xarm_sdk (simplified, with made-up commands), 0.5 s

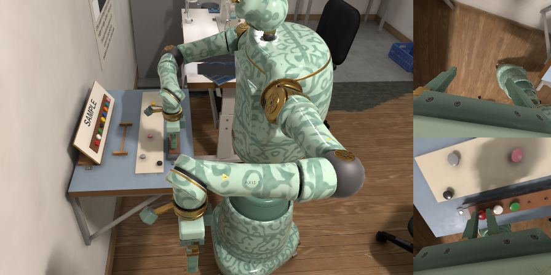R 382 20 901, -1 -1 -100, -3 -100 1, 18. L 365 546 1057, 0 0 -100, 0 -100 0, 110. Base. Camera 400 966 1712, -11 -76 -64, -99 12 3
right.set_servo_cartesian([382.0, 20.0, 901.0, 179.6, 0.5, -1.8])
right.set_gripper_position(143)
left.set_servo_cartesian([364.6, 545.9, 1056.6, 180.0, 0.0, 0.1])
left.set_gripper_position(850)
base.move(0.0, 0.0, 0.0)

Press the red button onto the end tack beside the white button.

right.set_servo_cartesian([381.7, 19.7, 880.9, 179.6, 0.6, -1.8])
right.set_gripper_position(0)
left.set_servo_cartesian([364.7, 545.9, 1056.5, 180.0, 0.0, 0.1])
base.move(0.0, -0.1, 0.0)
